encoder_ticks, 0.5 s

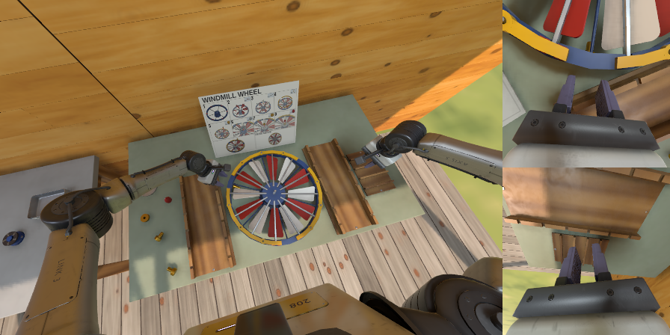R joints 58 88 -86 111 -101 64 -84, 356 -508 193, 0 1 -100, 95 32 1, 22. L joints 65 25 -104 78 103 -51 102, 471 56 63, -25 -41 -87, -85 52 0, 36. Torso joints 483. Base. Head -15 69. Camera 214 -14 800, 35 -9 -93, -26 -97 0
2703,3047,1073,3307,893,2777,1097,22,2782,2328,859,2940,3215,1466,3209,36,483,0,0,2048,1878,2829

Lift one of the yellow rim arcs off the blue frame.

2703,3046,1073,3307,893,2777,1097,22,2740,2287,860,2884,3205,1482,3196,36,483,0,0,2048,1878,2829
